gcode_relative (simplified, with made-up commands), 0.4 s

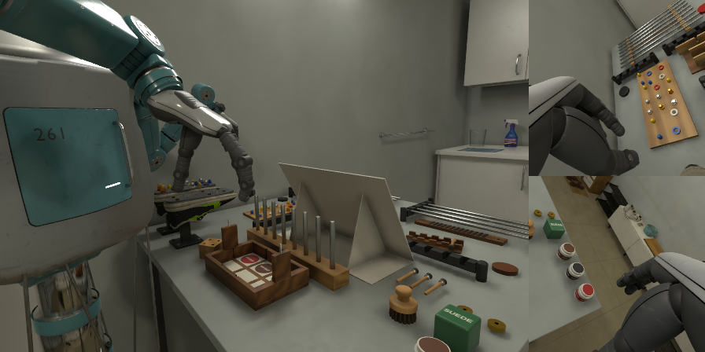R 410 -4 325, 0 0 -100, 100 0 0, 96, tips 15 -12 123, 21 106 124, 4 106 125. L 49 635 319, 0 0 -100, -18 -98 0, 11, tips 15 -28 124, 16 -65 125, 6 -44 75. Base. Camera 659 -346 416, -42 89 -18, 90 42 -4

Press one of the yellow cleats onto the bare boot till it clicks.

T2 G91 G1 X0.0 Y0.0 Z0.0 A0.0 B0.0 C0.0 S11.5
M100 (base) -4.9 30.4 -3.1
